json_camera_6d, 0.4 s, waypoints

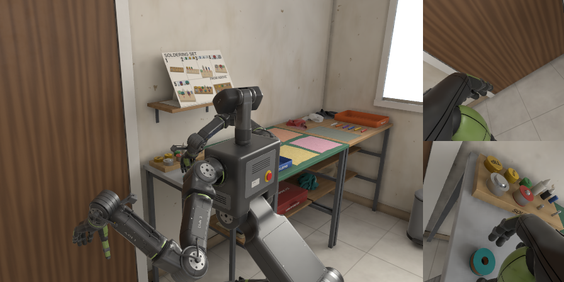R -124 160 1692, 0 95 31, -38 -29 88, 58, tips 15 10 124, 24 83 126, 6 83 125, -10 40 66, -22 39 59. L -359 335 1062, 0 95 31, 75 21 -63, 96, tips 15 12 123, 21 -106 124, 4 -106 125, -13 -107 122, -28 -104 102. Base. Camera 711, 0 -95 -31
{"right": {"position": [-0.124, 0.160, 1.692], "rotation": [-0.927, 0.120, -0.355, -0.375, -0.289, 0.881], "gripper": 0.058, "thumb": [0.015, 0.010, 0.124], "index": [0.024, 0.083, 0.126], "middle": [0.006, 0.083, 0.125], "ring": [-0.010, 0.040, 0.066], "little": [-0.022, 0.039, 0.059]}, "left": {"position": [-0.359, 0.335, 1.062], "rotation": [0.667, -0.233, 0.708, 0.745, 0.207, -0.634], "gripper": 0.096, "thumb": [0.015, 0.012, 0.123], "index": [0.021, -0.106, 0.124], "middle": [0.004, -0.106, 0.125], "ring": [-0.013, -0.107, 0.122], "little": [-0.028, -0.104, 0.102]}, "base": [0.000, 0.000, 0.000]}

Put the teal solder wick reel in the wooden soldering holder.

{"right": {"position": [-0.124, 0.179, 1.699], "rotation": [-0.927, 0.121, -0.355, -0.375, -0.281, 0.883], "gripper": 0.058, "thumb": [0.015, 0.010, 0.124], "index": [0.024, 0.083, 0.126], "middle": [0.006, 0.083, 0.125], "ring": [-0.010, 0.040, 0.066], "little": [-0.021, 0.039, 0.059]}, "left": {"position": [-0.359, 0.335, 1.062], "rotation": [0.667, -0.232, 0.708, 0.745, 0.207, -0.634], "gripper": 0.096, "thumb": [0.015, 0.012, 0.123], "index": [0.021, -0.106, 0.124], "middle": [0.004, -0.106, 0.125], "ring": [-0.013, -0.107, 0.122], "little": [-0.028, -0.104, 0.102]}, "base": [0.000, 0.000, 0.000]}
